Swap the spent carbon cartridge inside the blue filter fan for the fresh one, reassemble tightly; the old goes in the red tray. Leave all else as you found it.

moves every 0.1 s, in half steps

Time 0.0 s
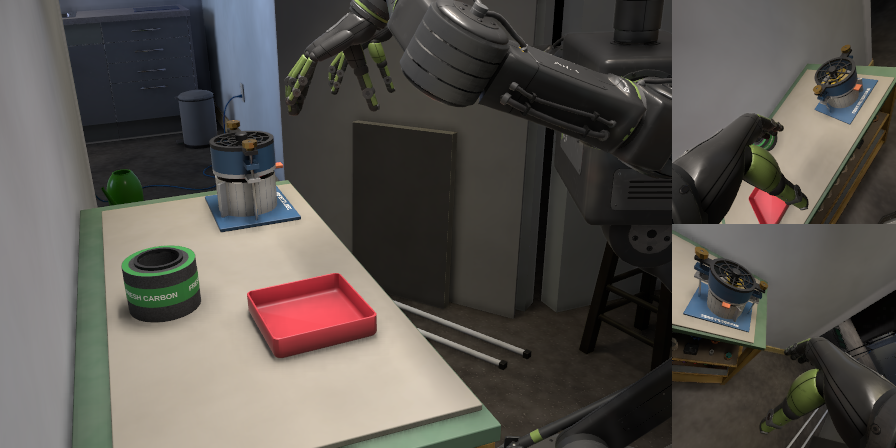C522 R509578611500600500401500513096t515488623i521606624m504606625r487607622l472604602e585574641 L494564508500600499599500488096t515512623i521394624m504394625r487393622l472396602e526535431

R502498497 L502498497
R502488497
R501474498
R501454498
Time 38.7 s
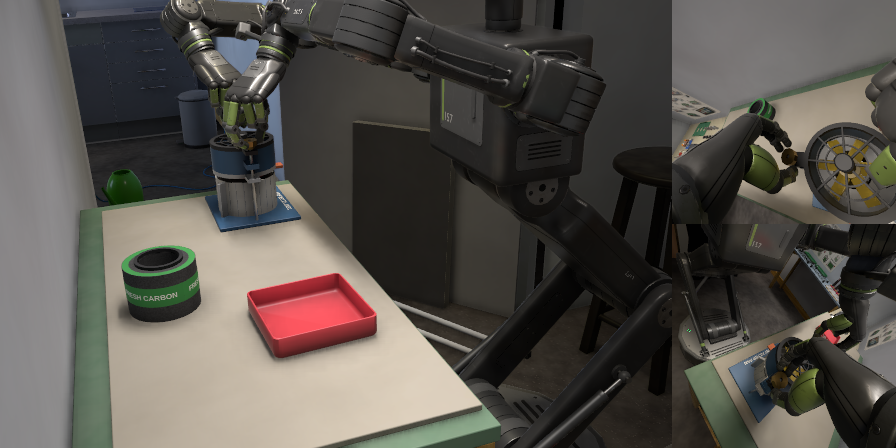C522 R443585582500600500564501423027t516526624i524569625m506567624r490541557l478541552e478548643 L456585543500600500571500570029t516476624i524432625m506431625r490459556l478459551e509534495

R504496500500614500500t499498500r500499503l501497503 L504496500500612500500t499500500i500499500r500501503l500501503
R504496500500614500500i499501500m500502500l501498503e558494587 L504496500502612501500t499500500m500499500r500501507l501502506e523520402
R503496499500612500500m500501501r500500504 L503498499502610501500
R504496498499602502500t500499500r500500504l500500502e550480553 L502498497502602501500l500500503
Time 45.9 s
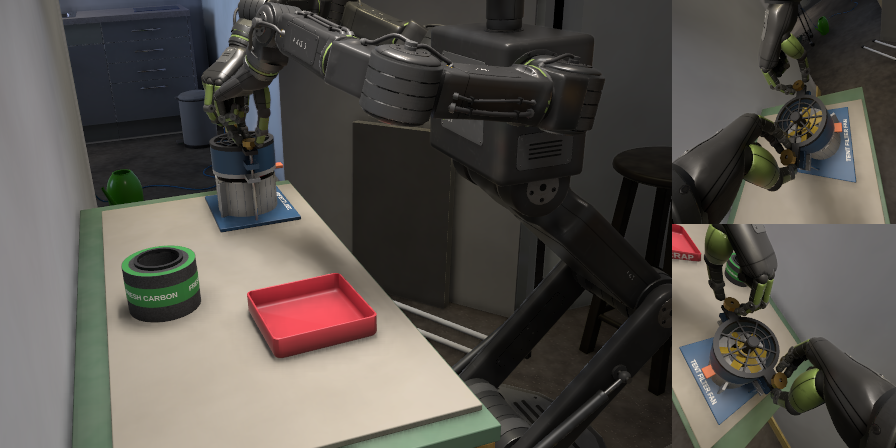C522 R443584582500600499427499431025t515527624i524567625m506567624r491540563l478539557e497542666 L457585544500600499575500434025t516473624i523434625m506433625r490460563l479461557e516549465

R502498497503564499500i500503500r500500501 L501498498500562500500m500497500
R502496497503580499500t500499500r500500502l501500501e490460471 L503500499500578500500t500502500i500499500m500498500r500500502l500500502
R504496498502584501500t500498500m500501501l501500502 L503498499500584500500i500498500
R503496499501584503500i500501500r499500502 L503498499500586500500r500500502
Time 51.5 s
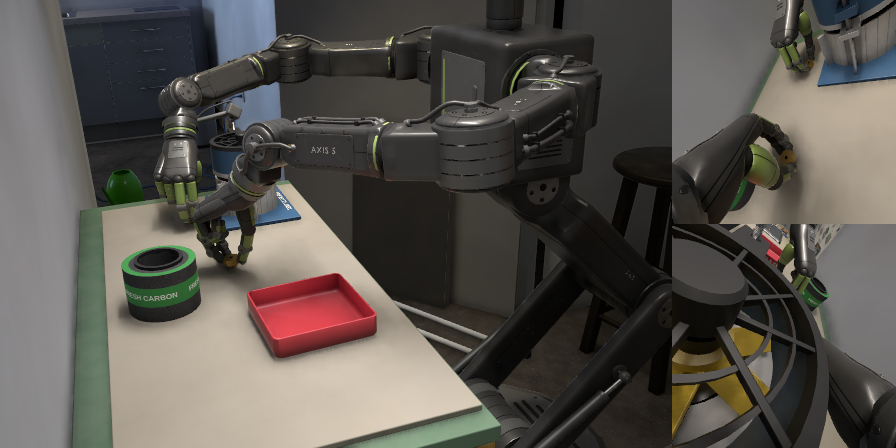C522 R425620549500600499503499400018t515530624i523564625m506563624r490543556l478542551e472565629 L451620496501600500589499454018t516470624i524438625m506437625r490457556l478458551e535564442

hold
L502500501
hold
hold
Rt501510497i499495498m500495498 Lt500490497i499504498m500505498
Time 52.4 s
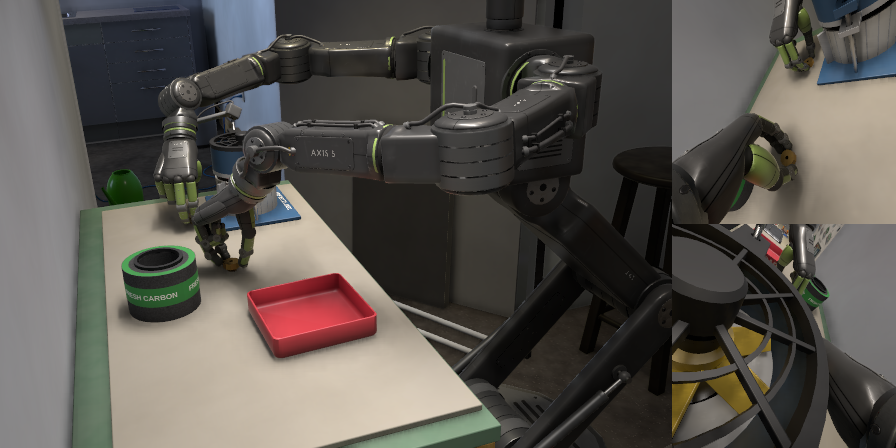C522 R425621550500600499503499400025t515526624i523567625m506566624r490543556l478542551e472565629 L451621496501600500589499454025t516474624i524434625m505433625r490457556l478458551e535564443

Rm500507501r500500504l501498505 Lt499506500i500492500r500503503l501503503
Rr500499505l500499504 Lm501496500r500502506l500501504
Ri500501500r500499503l501498504 Lr500501504l500501503
Rr500497504l501499504 Ll500499504
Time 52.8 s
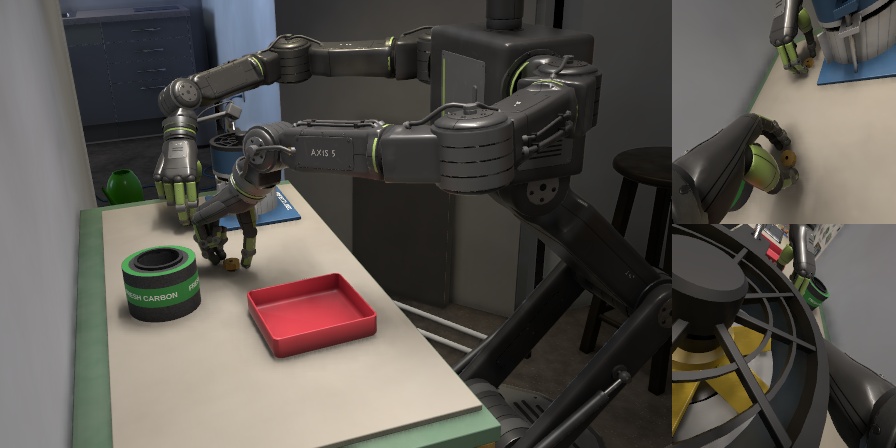C522 R425621550500600499503499400036t514521624i523573625m506572625r490542561l478539556e472565629 L451621497501600500589499454036t515479624i524428625m506428625r490460561l478460555e535564443

Rl501499504 L502496501r500500502
R502488501r500499503 L502492501
R502474501r500500502 L502484501r500500502l500500501
R503452499500506500500t501502500i500499500m500499500l500500501 L502478501r500500502
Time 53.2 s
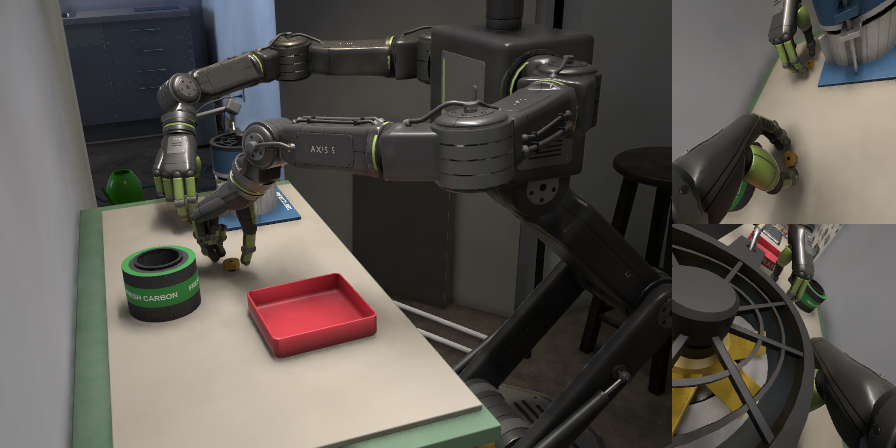C522 R424617550500600499502499400036t515521624i523572625m506572625r490540565l479539559e472564629 L451619497501600500589499454036t515479624i524428625m506428625r490460564l478460558e535564442

R504428500500516500500r500500501 L503476499r500500502l500501501
R505408503500526500500t500501500i500499500e509442517 L504480500r500500502
R509396505500532500500e512432519
R514390508500534500500e517432522 L502496501l501500501
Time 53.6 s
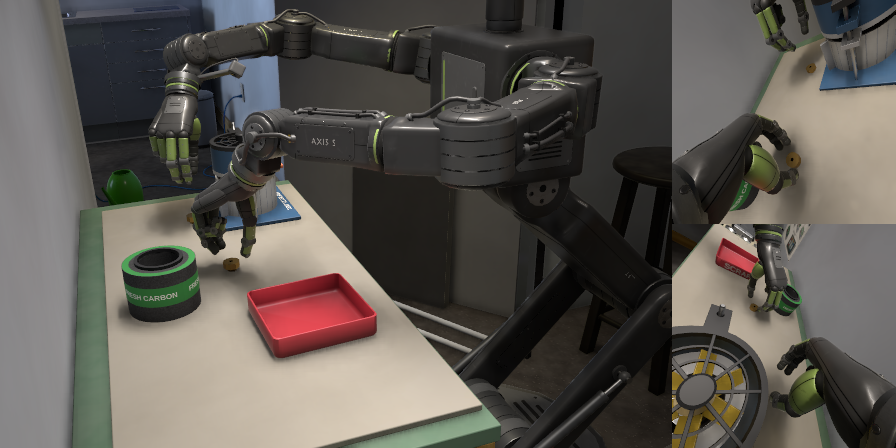C522 R426597550499600499482498402034t515522624i523571625m506571625r490540566l478539560e474553633 L451616496501600500589499454036t515479624i524428625m506428625r490460566l478461559e535563442

R518390508500536500500e521430519
R527402514500534500500
R535414519502530501500
R544434524503528499500
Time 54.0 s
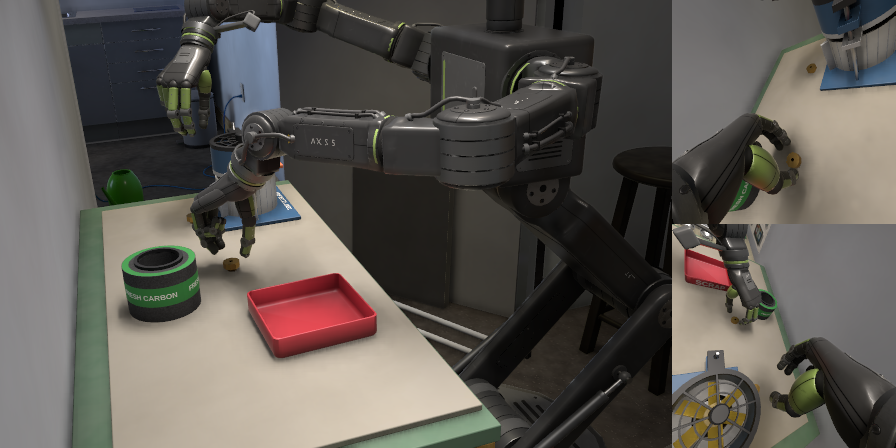C522 R432577553499600499459498409034t515522624i523571625m506571625r490540566l478539560e480539639 L451616496501600500589499454036t515479624i524428625m506428625r490460566l479460559e535563442

R550456525501524498500
R556482531500522500500
R563506535500524500500e535484551
R562520532500524500500
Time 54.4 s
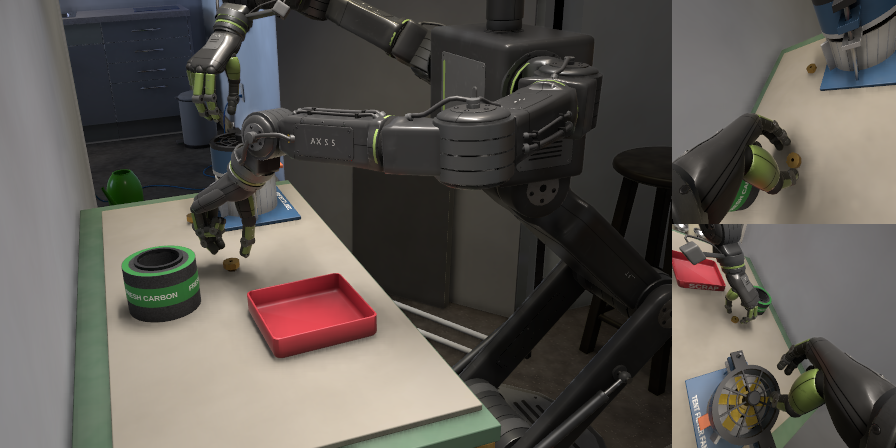C522 R444575560499600499444498417034t515522624i523571625m506571625r490540566l478539560e487534649 L451616497501600500589499454036t515479624i524428625m506428625r490460566l479460559e535563442

R549522524500518500500
R530516516501512498500
hold
hold
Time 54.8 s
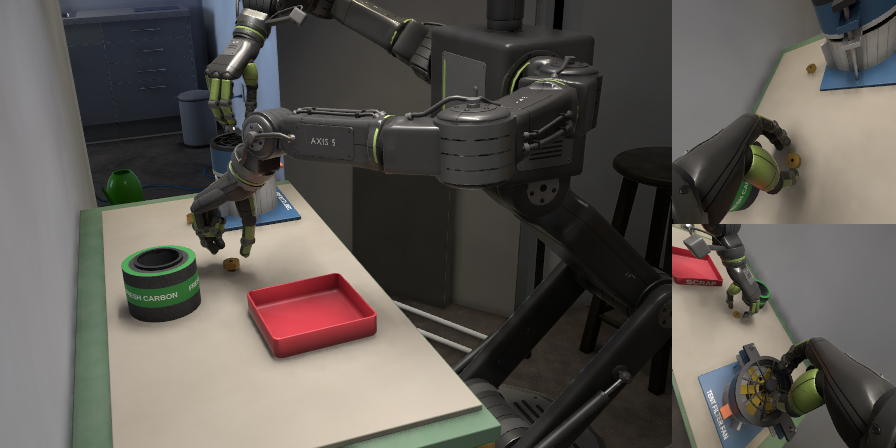C522 R449578563499600499438499422034t515522624i523571625m506571625r490540566l478539560e490534654 L451616497501600500589499454036t515479624i524428625m506428625r490460566l479460559e535563442

hold
R503498499
R503508502
R503524502500498500500
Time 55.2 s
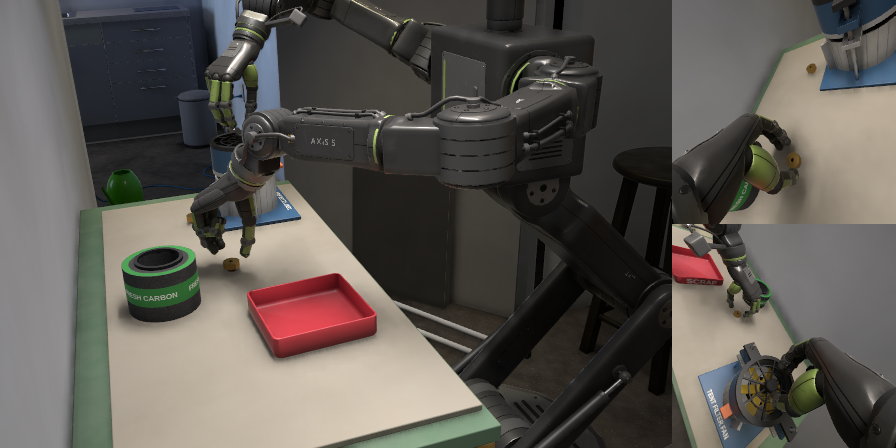C522 R449580563499600499438499422034t515522624i523571625m506571625r490540566l478539560e490534654 L451616497501600500589499454036t515479624i524428625m506428625r490460566l479460559e535563442

R503534502t500505500i500495500m500495500
R503532502500498500500
R502522501t500505500i500495500m500495500
Rt500505500i500495500m500495500
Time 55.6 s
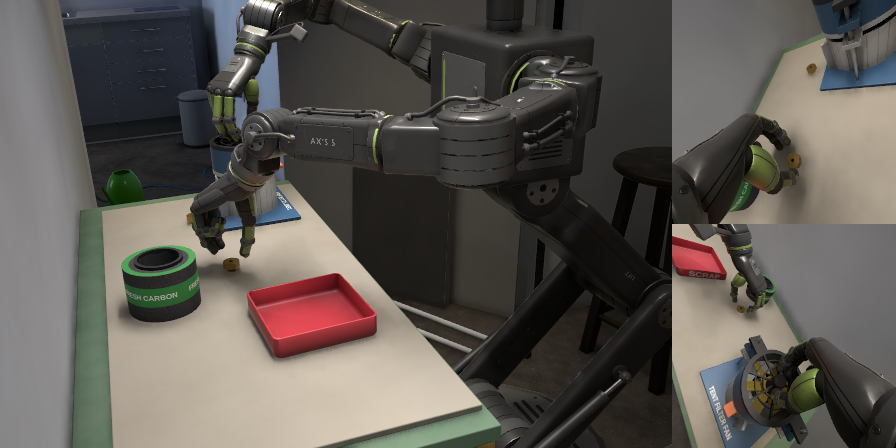C522 R449586563499600499439499421023t515528624i523566625m506565625r490540566l478539560e489537655 L451616497501600500589499454036t515479624i524428625m506428625r490460566l479460559e535563442

Rt500504500i500495500m500495500
Rt500502500i500495500m500495500
Rt500499500i500495500m500497500
Rt500504499i500498499m500498499
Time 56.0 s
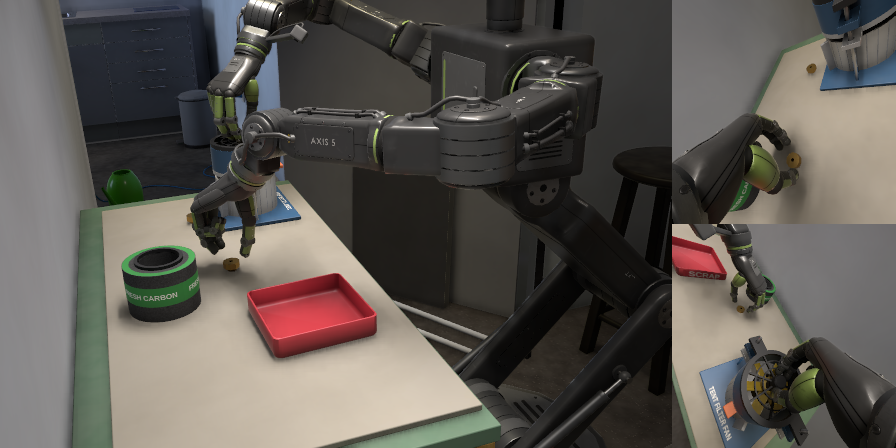C522 R449586563499600499439499421018t515528625i524561626m506561626r490540566l478539560e489537655 L451616497501600500589499454036t515479624i524428625m506428625r490460566l479460559e535563442

R502494501t501514496i499496498m500496497r500501498l501501498
R502486501t502522493i499493497m499492496r500500497
R503472499t502523492i498491497m499490496r500500497l501500497e505484496
R503462499t502521493i498490497r500500497l501500497
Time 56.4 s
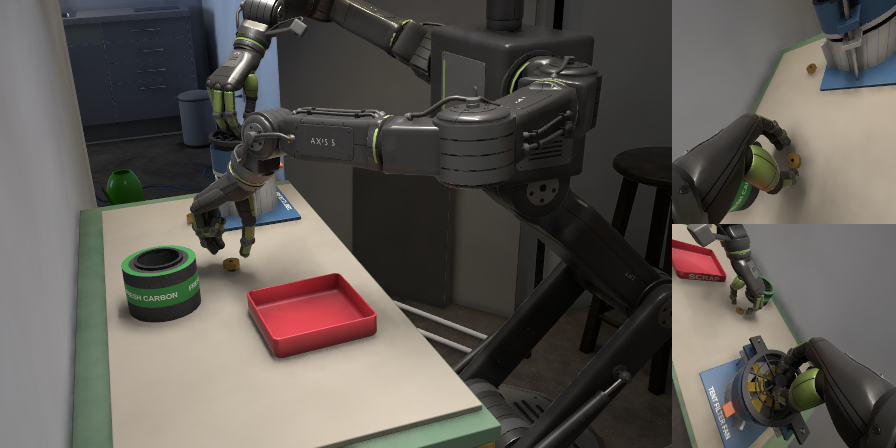C522 R449582563499600499439499421014t515532624i523561625m506561625r490540563l479539557e490536655 L451616497501600500589499454036t515479624i524428625m506428625r490460566l479460559e535563442

R503458499r500500497
R502464501r500500497l500500498
R502474501t502520493r500501497l500500498
R502486501
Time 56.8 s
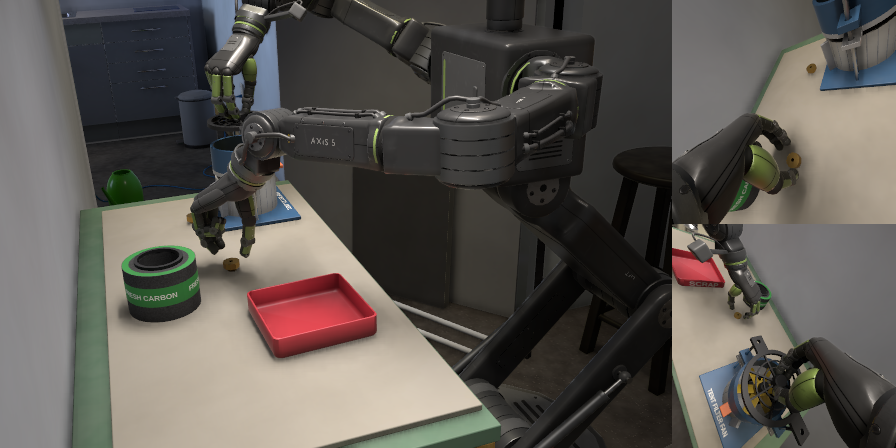C522 R449576563499600499439499421014t515532624i523561625m506561625r490541559l479539554e490533654 L451616497501600500589499454036t515479624i524428625m506428625r490460566l479460559e535563442

Rr500501498l500501498
hold
hold
Rr500501499l500501499 Lt500501500i500497500
Lt500514501i500482499m500490500r500501505l500501501
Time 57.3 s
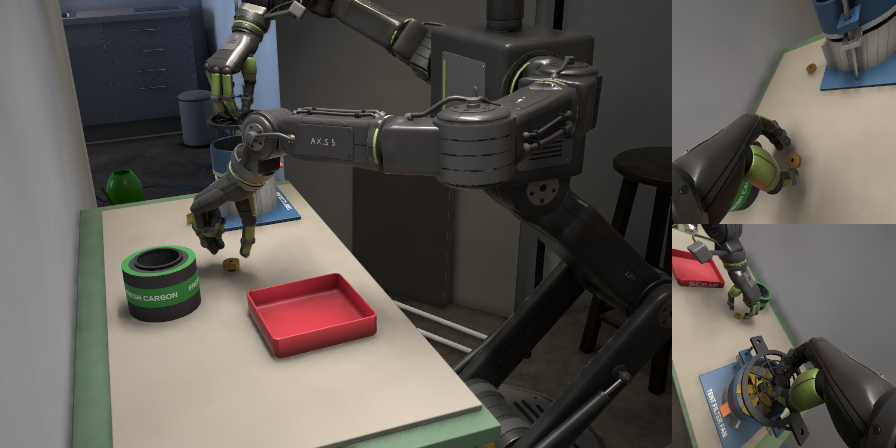C522 R449576563499600499439499421014t515532624i523561625m506561625r490542557l478541552e490533654 L451616497501600500589499454039t515480624i524425625m506427625r490460566l479461560e535563442

Lt499535497i499462493m499475498r498491529l500501516
Rr499501499l500501499 Lt500547487i498454486m498454489r496456547l497481540
Lt500541482i497463484m498458486r496421534l492438538
Li498480488r498423507l488418506
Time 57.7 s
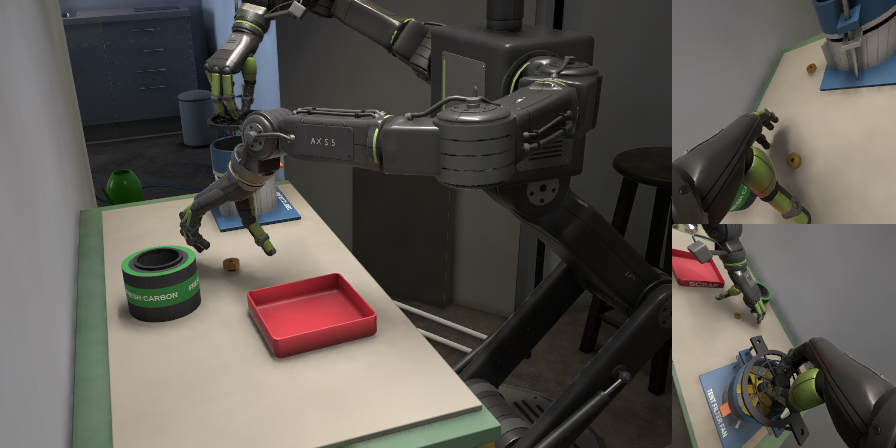C522 R449576563499600499439499421014t515532624i523561625m506561625r490543556l478542551e490533654 L451616497501600500589499454096t515531612i521374611m504379614r486400616l473420606e535563442

R503498499 Lt500509492m499486491r502459493l494442487
Lt501503497r502482491l500476484
Ll502493492
R497492498 Lr500495497l500495494
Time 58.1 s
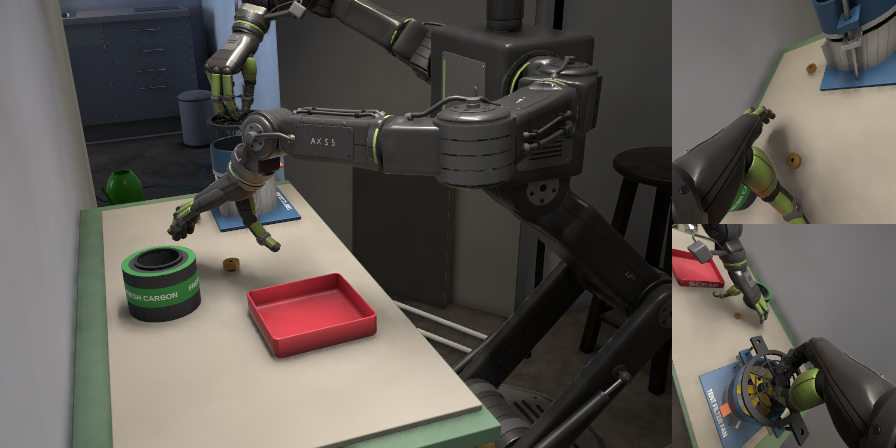C522 R449576563499600499439499421014t515532624i523561625m506561625r489543556l478542551e490533654 L451616497501600500589499454096t516536607i521370607m504370608r488370605l470378586e535563442

R486484496 Lt500500499l499497497
R467484490500502500500
R443494483 Ll500499499
R423506478500504500500e470502452
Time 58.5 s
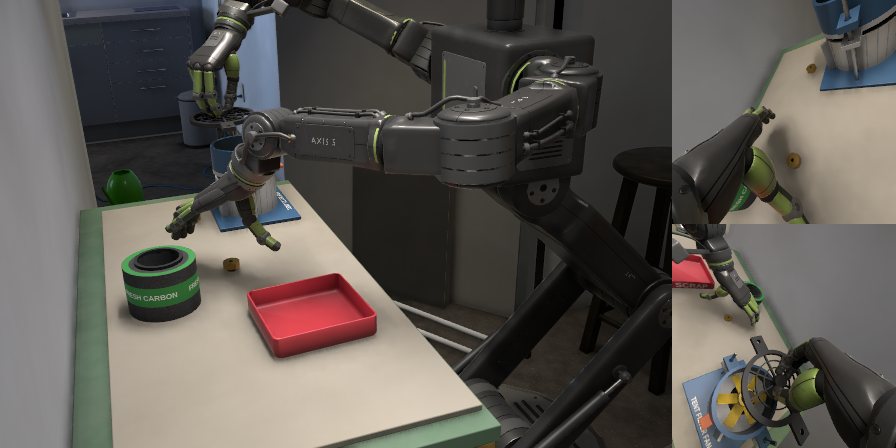C522 R440574560500600499438499422014t515532624i523561625m506561625r489543556l478542551e488533650 L451616497501600500589499454096t516536606i521370607m504369608r488369605l469375583e535563442

R412518476e467508446
R410526475499504502500e465516442
R411534473e465526442
R416540476498504503500e465532442
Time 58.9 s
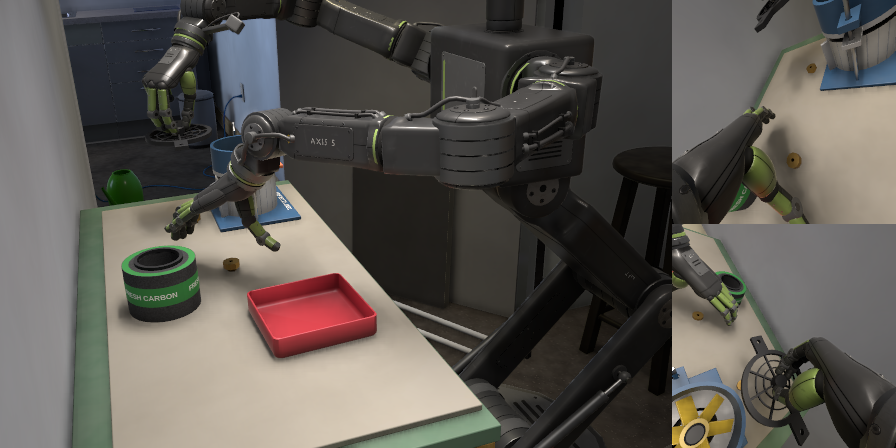C522 R420581555500600499436499423014t515532624i523561625m506561625r489543556l478542551e480536637 L451616497501600500589499454096t516536606i521370607m504369608r488369605l469375583e535563442

R423552478497504501500e467538441
R432564481497504501500
R442574484499504502500
R456582488498504503500
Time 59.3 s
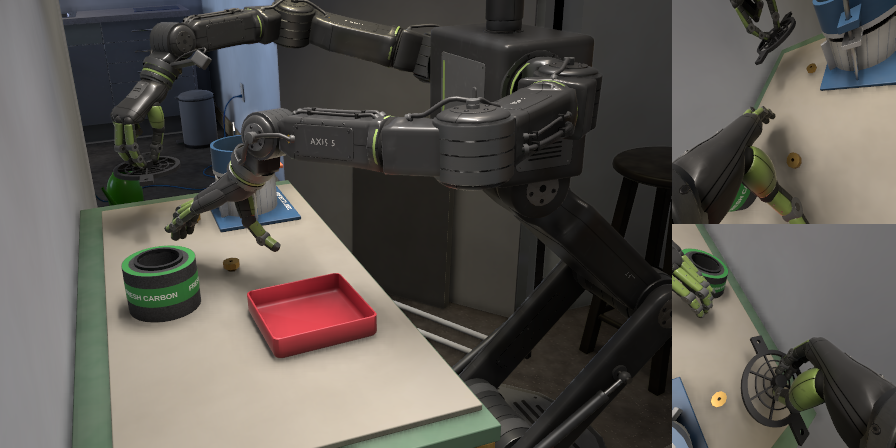C522 R405595551500600498434499425014t515532624i523561625m506561625r489543556l478542551e474545626 L451616496501600500589499454096t515536606i521370607m504369608r488369605l469375583e535563442

R470590492498504503500
R483586497499504502500e490542482
R494574499e494532487
R500558500499502502500
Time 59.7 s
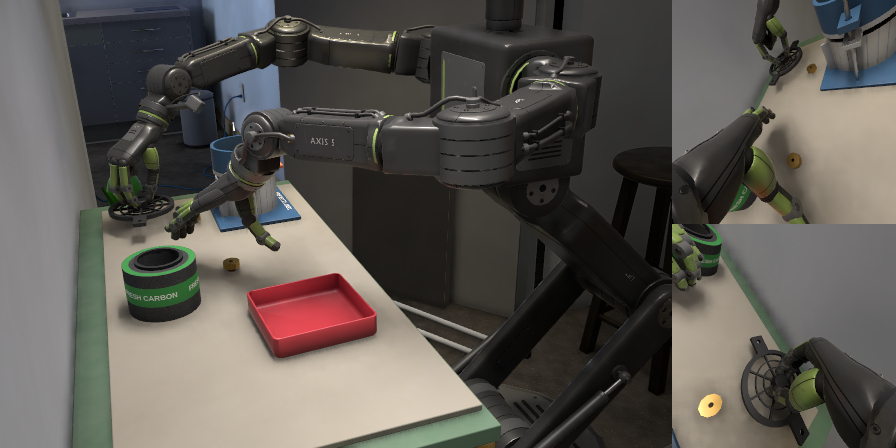C522 R402613550499600498432498426014t515532624i523561625m506561625r489543556l478542551e471554622 L451616496501600500589500454096t515536606i521370607m504369608r488369605l469375583e535563442

R502544501
R503530502
R503520502
R503510502t501519493i499489496
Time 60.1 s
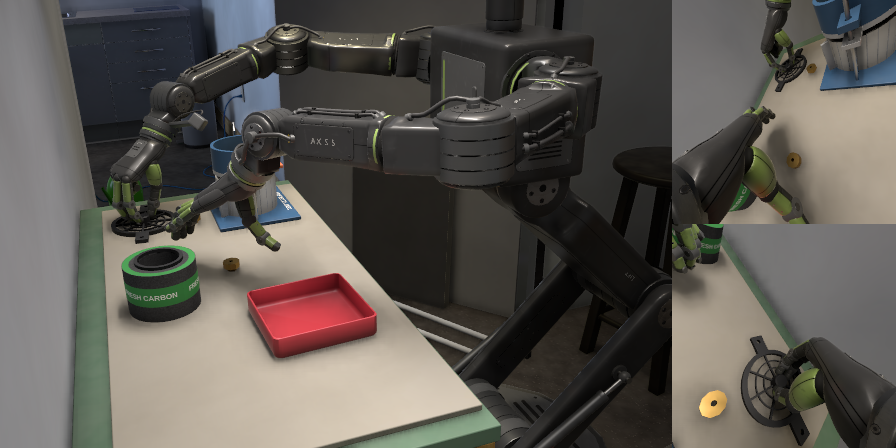C522 R402619550498600497432497427014t515532624i523561625m506561625r489543556l478542551e471558622 L451616496501600500589499454096t515536606i521370607m504369608r488369605l469375583e535563442

hold
hold
Rt501515496i498492498m500492497 L502482513500498500500t500496505i500505505m500505505r500505505l501504505
Rt500505499i499498499m500497499 L501464526498494499500e486474512
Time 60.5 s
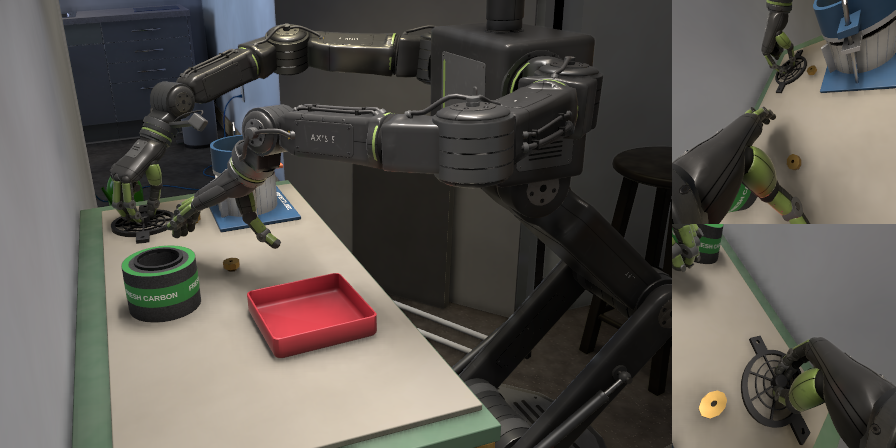C522 R402619550498600497432497427014t514531624i524561625m506561625r489543556l478542551e471558622 L451614498501600500589500455096t515534609i521373610m504372611r488372607l470377586e535562443

Rt500499500i500501500m500501500 L500448551498492499500t500496504i500506505m500505504r500506505l501504505e475462522
R503500502t500497500i500504500m500503500 L501442573500488500500t500497503i500505504m500505504r500505503l501504504
R502488501t500495500i500505500m500505500 L501442589499486502500t500497502i500503502
R503474502t501491500i500509500m500510500r500500503l501498503 L502444594499486502500t500497502
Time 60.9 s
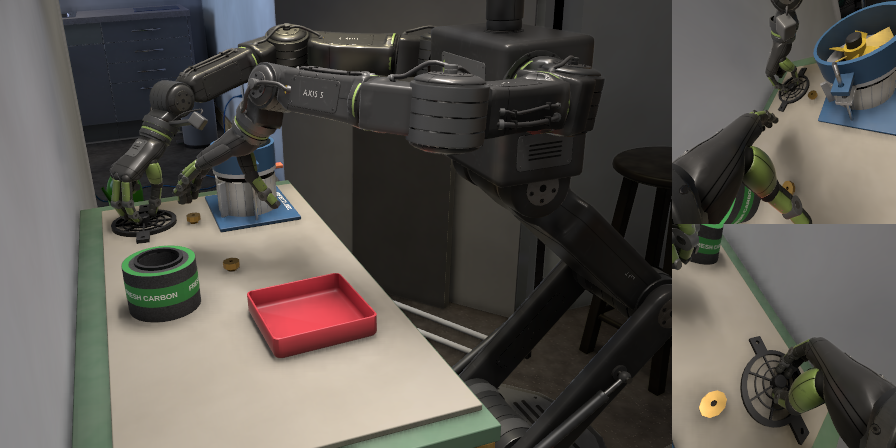C522 R402618550498600497432497427023t514527624i524566625m506566625r489543556l478542551e471558622 L451602514500600499593499463096t516530613i521378614m504378615r488377611l471382591e528554449

R503462506500496500500t501494500i500507500m500508500r500499504l500499503 L501446596500486500500t500499500i500502501m500501500
R508460514500490500500m501504500r500498507l500499504 L503448597500486500500t500494503i500505502m500502500e454456566
R515468534500482500500r500499504 L503452597500486500500t499500500i500501500m500501500e457456572
R521482559500474500500r500501503l501498504 L502452599500486500500t500495503i500502501m500502501e460458579
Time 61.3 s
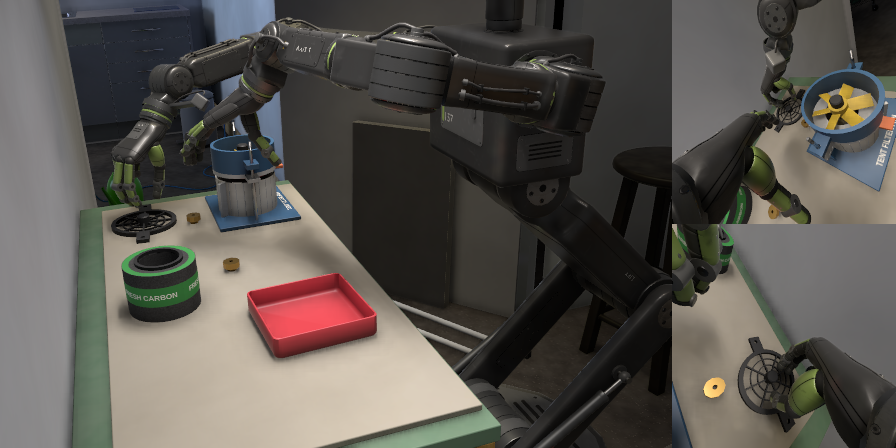C522 R404612555499600498439497420034t515522624i524571625m506572625r490541563l478540556e472556627 L451591534501600499596499474096t515527614i521381615m504379615r488378611l471382591e518545463

R527496576500470500500m500499500r500500502 L501456600500486500500t500490505i500505503m500503502
R528502582498466499500r500500502l501499503 L502458599499488502500t500486506i500507503m500504501
R528508579498466499500e519522558 L502464594499488502500t500505497i500496498m500497499
R526510571500470500500r500500501e516514544 L502474583500488500500
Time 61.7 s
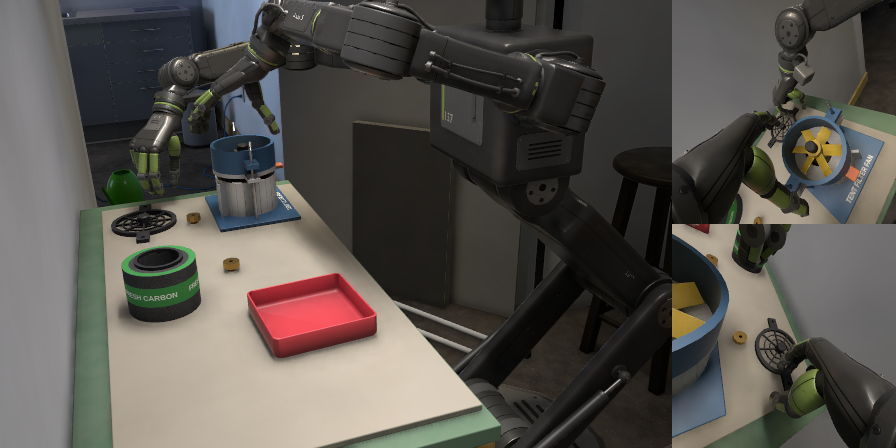C522 R409613573499600497460497408034t515522624i524571625m506571625r490541565l479539559e476560641 L450583556500600498599500483096t515521617i521383616m504380616r488378611l471382591e511537481

R522508550500476500500r500499501 L503492558500490500500
R516504532500484500500 L502508532
R508498514 L502506513
R504498505501498498500
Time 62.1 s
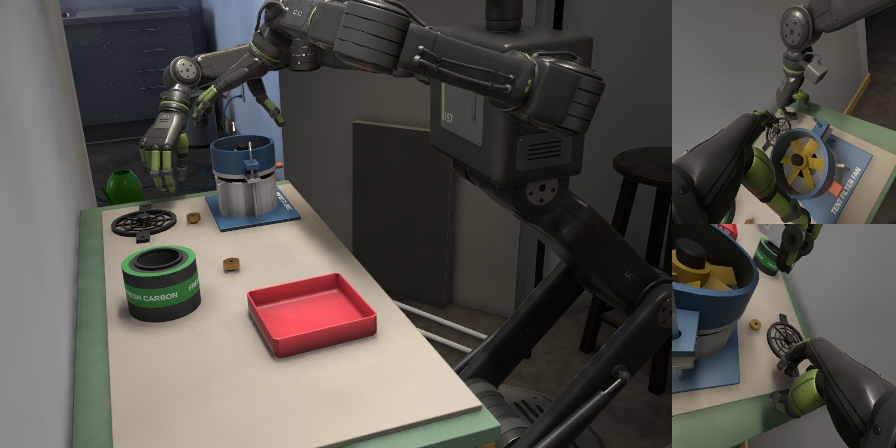C522 R411614579499600496469496405034t515522624i524571625m506571625r490540566l479539559e478562646 L450584563500600498599499486096t515527614i521379614m504378615r488378611l471382591e509537490

R503498499
hold
L503500499
L500510500
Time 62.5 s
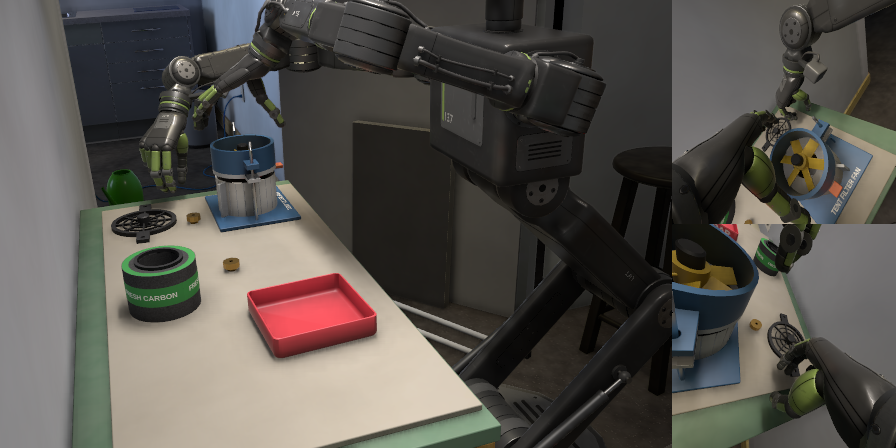C522 R411614579500600497469497405034t515522624i524571625m506571625r490540566l479539559e478562646 L450585563500600498599500486096t515527614i521379614m504378615r488378611l471382591e509537490

L499522502502498501500
L499530502
L500532500t500498502i500504504m500505504r500504503l501503503
L503526499t500495504
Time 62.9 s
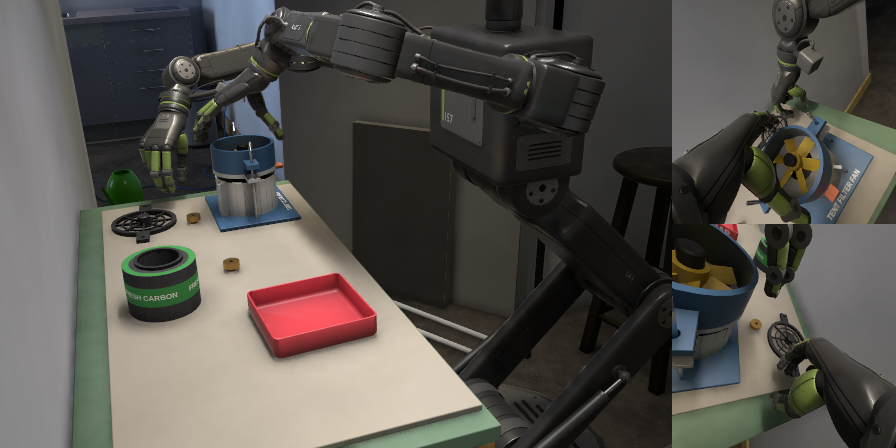C522 R411614579500600497469497405034t515522624i524571625m506571625r490540566l479539559e478562646 L450591563500600499599500487096t515526615i521381617m504380618r488380613l472383593e508540490

L504518498t500495503i500507504m500506504r500504503l500503503
L504508498i500509505m500506504r500504503l500504504
Lm500506503r500504503l500504504
Lt500499500i500506503m500506503r500504503l500505504
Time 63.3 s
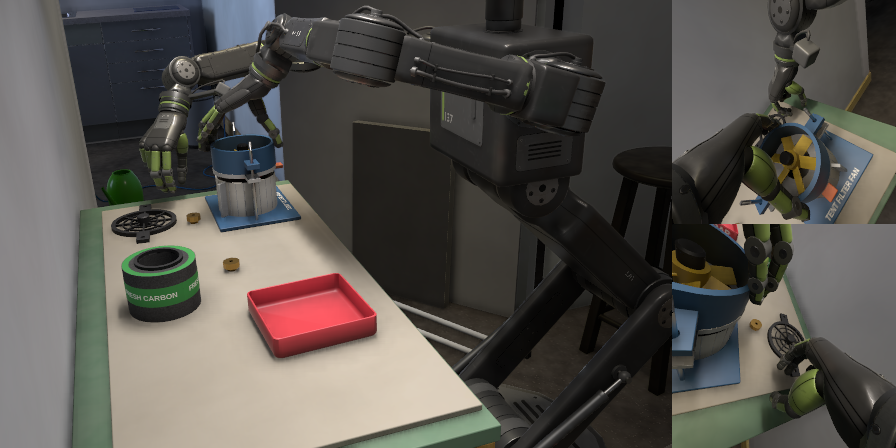C522 R411614579500600497469497405034t515522624i524571625m506571625r490540566l479539559e478562646 L450593563500600499599500487096t515522617i521388621m504388622r488385617l472388597e507542490

Li500501500m500505503r500505503l500504503
Lt500503499m500505503r500505503l500504503
L503498499t500499501i500504502m500501500r500508503l500507504
Lt500490504i500508503m500502499e501494503
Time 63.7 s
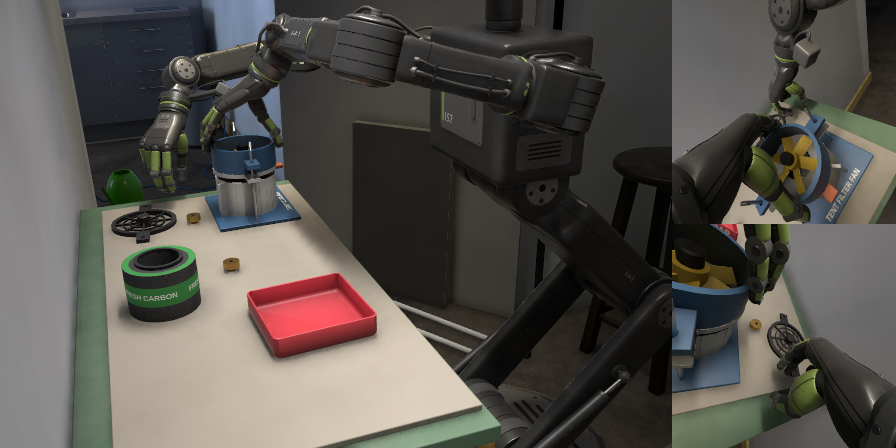C522 R411614579500600497469497405034t515522624i524571625m506571625r490540566l479539559e478562646 L449593563500600499599500487096t515522618i521390622m504391624r488393621l472396602e507541490

Lt501481506i500512504m500505500l500503502
Lt501481506i500513504m500506501
Lt500483504i499514504m500508501r500505501
R501498498 L501490498i499515504r500506502
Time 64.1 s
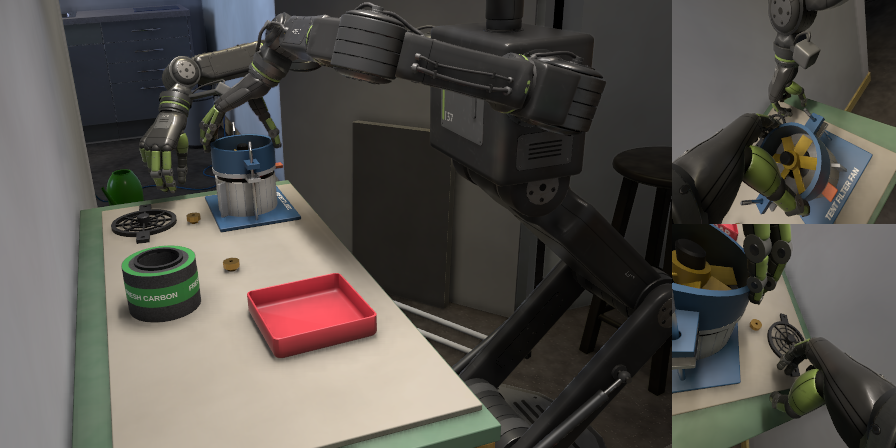C522 R411614579500600497469497405034t515522624i524571625m506571625r490540566l479539559e478562646 L450593563500600499599500487096t516518620i521389622m503390623r488394621l472397603e508540490

L501480498t499485503
L501464498501500503500
L503452499
L503442499t497486503m501509502r500505501
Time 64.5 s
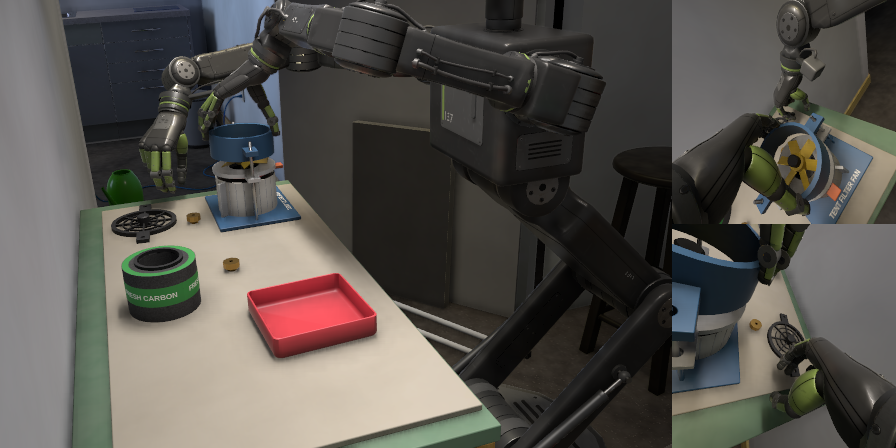C522 R411614579500600497469497405034t515522624i524571625m506571625r490540566l479539559e478562646 L450586563500600499599500487096t516517620i521389621m503390623r488394621l472397603e508538490

L501438498
L501448498
L504460498
L504478498
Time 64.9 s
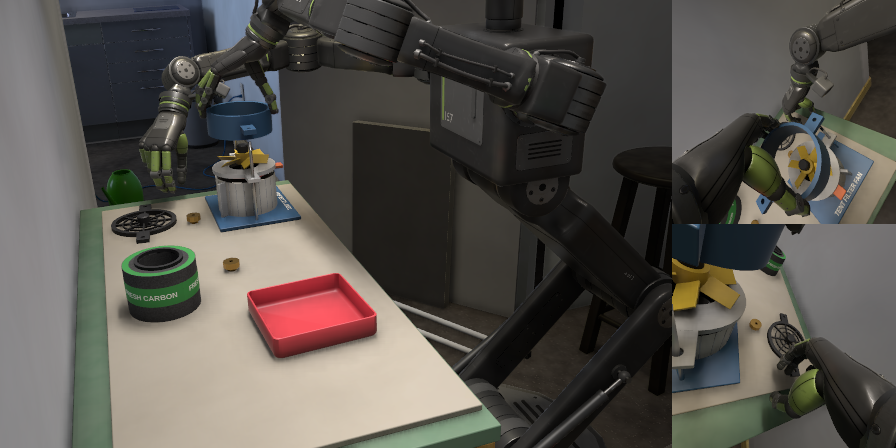C522 R411614579500600497469497405034t515522624i524571625m506571625r490540566l479539559e478562646 L450576563499600499599500487096t516518620i521390622m504390624r488394621l472397603e510534491

Lt496487503
hold
hold
R504476498 L506480494e506488501
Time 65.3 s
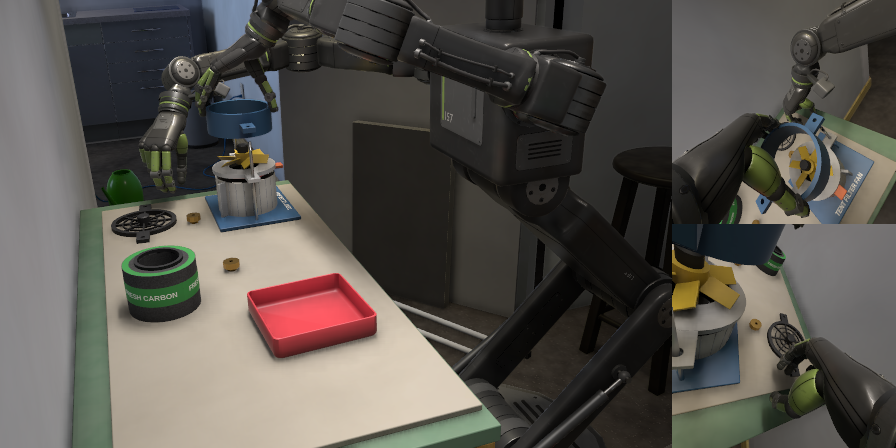C522 R411614579500600497469497405034t515522624i524571625m506571625r490540566l479539559e478562646 L450576563500600499599500487096t515519620i521390622m504390624r488394621l472397603e510534491

R502452497 L511462486500502500500e511480493
R502424497 L521456461e517482468
R500406496 L530462437500502500500e522488443
R499398495 L538478416e530496422
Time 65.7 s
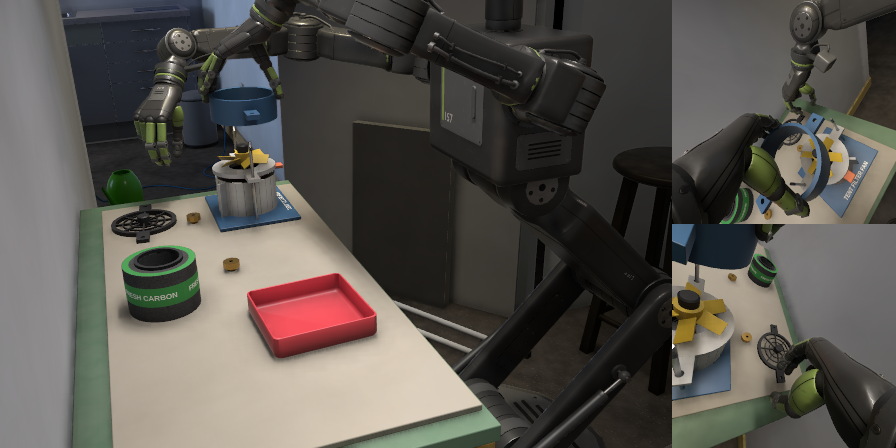C522 R411597579500600496469497405034t515522624i524571625m506571625r490540566l479539559e478556645 L454568553499600499599501485096t514519620i521390622m504390624r488394621l472397603e514530484

R499402495502500501500 L543494407498504499500t497488502m501509501r501505501e536504412
R500424496 L545506404e540512410
R501448498 L544514405e545518413
R500474500 L542526409499502497500e548526415
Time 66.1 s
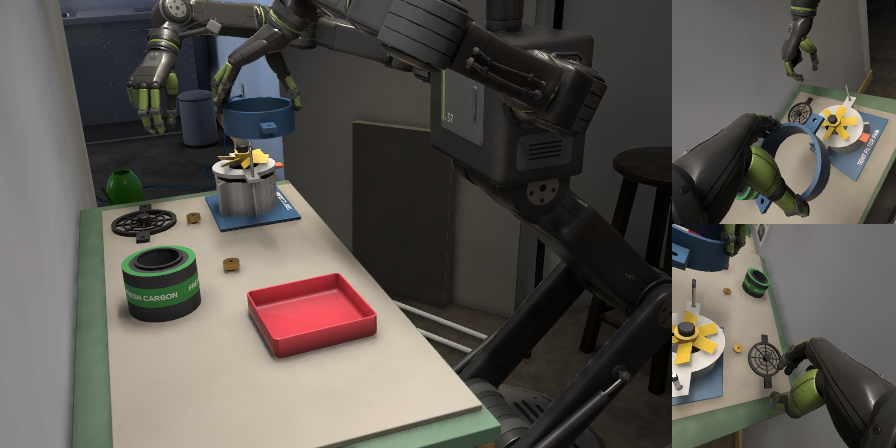C522 R410583578500600497469497405034t515522624i524571625m506571625r490540566l479539559e478549642 L463570533500600498599500484096t515518620i521390622m504390623r488394621l472397603e523532464

L542536413499504497500e550534420
L538548420e546540430
L532560431500502500500t497489502i499515505m501510502e546540439
L526572444498504499500
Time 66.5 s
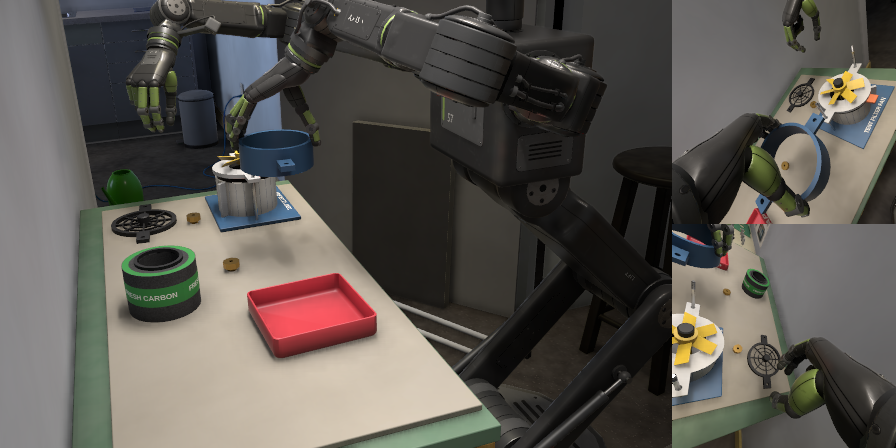C522 R410583578500600497469497405034t515522624i524571625m506571625r490540566l479539559e478549642 L471582516500600498598499481096t515518620i521390622m504390624r488394621l472397603e534540449

L523584453
L518592466499502497500
L512598477
L507588488500502500500
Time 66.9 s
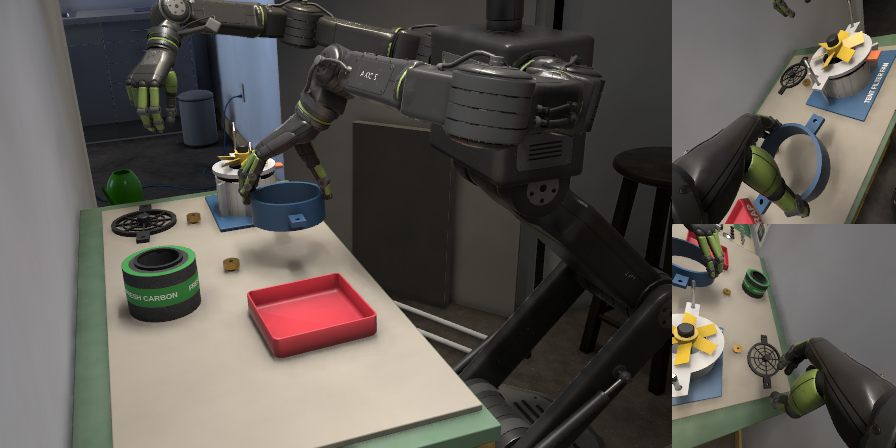C522 R410583578500600497469497405034t515522624i524571625m506571625r490540566l479539559e478549642 L474603510502600498598498480096t515519620i521390622m504391624r488395621l472397603e538551441

L505576496e499538495
L503558499500502500500e496526500
L503542499e498520499
L503526499
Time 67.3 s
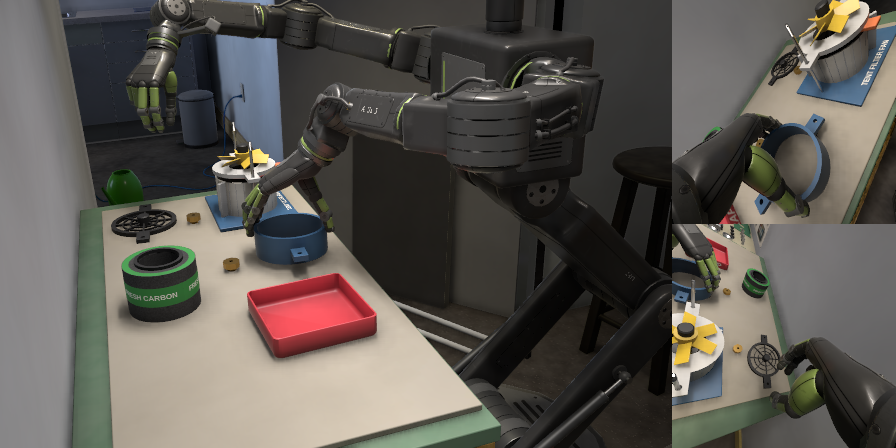C522 R410583578500600497469497405034t515522624i524571625m506571625r490540566l479539559e478549641 L474615509502600498598498478096t515519620i521390622m504391624r488395621l472397603e538558440

L503516499
hold
R503498499
hold
hold
